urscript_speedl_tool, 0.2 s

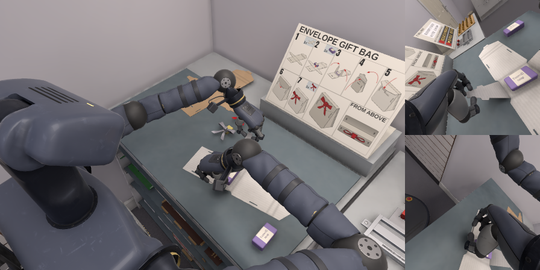R -27 755 513, 0 100 0, -82 0 57, 9, tips 18 29 106, 18 61 108, 6 44 64, -10 42 57, -22 41 52. L 106 762 699, 0 100 0, -82 0 57, 7, tips 18 -31 106, 18 -63 108, 6 -44 67, -10 -42 59, -21 -40 54. Base. Camera 1652, -5 72 69, 100 7 0

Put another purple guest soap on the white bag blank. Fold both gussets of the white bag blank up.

speedl(in_tool([-0.138, 0.000, -0.042, 0.00, 0.00, 0.00]), a=5) # right
rq_move(255) # right
set_thumb([0.000, 0.000, 0.000]) # right
set_index([0.000, 0.000, 0.000]) # right
set_middle([0.000, 0.005, -0.006]) # right
set_ring([-0.005, 0.005, -0.006]) # right
set_little([0.004, 0.000, -0.006]) # right
speedl(in_tool([0.102, 0.001, -0.054, 0.00, 0.00, 0.00]), a=5) # left
rq_move(255) # left
set_thumb([0.000, 0.000, 0.000]) # left
set_index([0.004, 0.004, -0.005]) # left
set_middle([0.000, 0.000, -0.008]) # left
set_ring([0.000, 0.000, 0.000]) # left
set_little([0.000, 0.000, 0.000]) # left
set_base([0.000, 0.000, 0.00])
